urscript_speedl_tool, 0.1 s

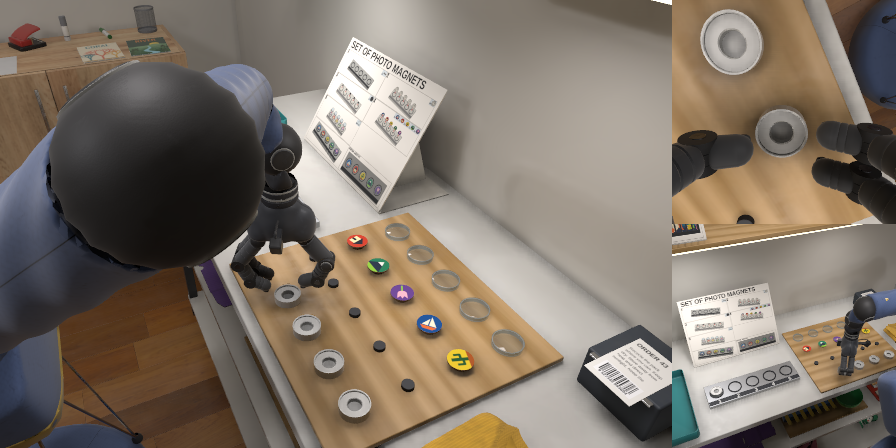R -86 623 708, 0 100 1, -100 0 7, 44, tips 0 -34 159, 15 32 160, -15 32 160. Base. Camera 672, 0 57 82, 100 0 0

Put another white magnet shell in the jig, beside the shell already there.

speedl(in_tool([0.013, -0.011, 0.082, 0.00, 0.00, 0.00]), a=5)
rq_move(181)
set_thumb([0.000, 0.000, 0.000])
set_index([0.000, 0.000, 0.000])
set_middle([0.000, 0.000, 0.000])
set_base([0.000, 0.000, 0.00])
